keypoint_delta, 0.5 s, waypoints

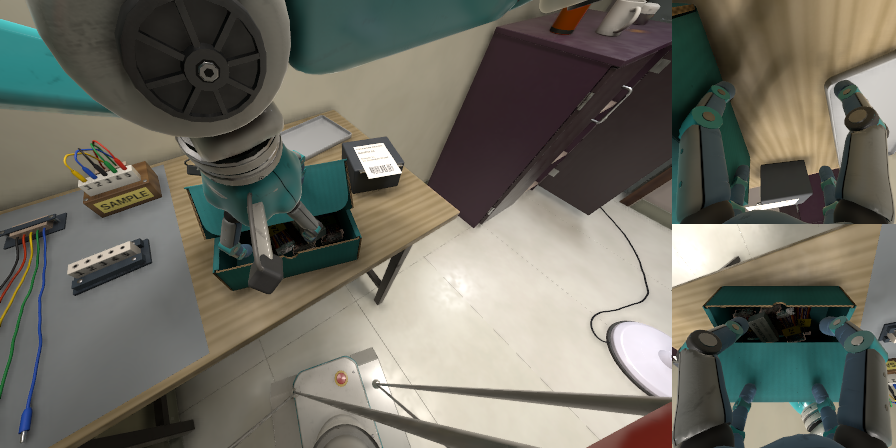R -80 216 180, -9 94 33, -86 -24 45, 96, tips 0 -54 123, 54 0 123, 0 55 123, -55 0 123. L -152 341 373, 29 93 24, -86 14 49, 125, tips 0 70 123, 69 0 123, 0 -68 124, -70 0 123. Base. Head -17 53. Camera 397, 0 80 60, 100 0 0

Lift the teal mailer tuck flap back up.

R549480484515509456491504512t500490500i510500500m500512500r487500500 L503501498494502500502501496t500500500i503500500m500492497r500500500 B499500500
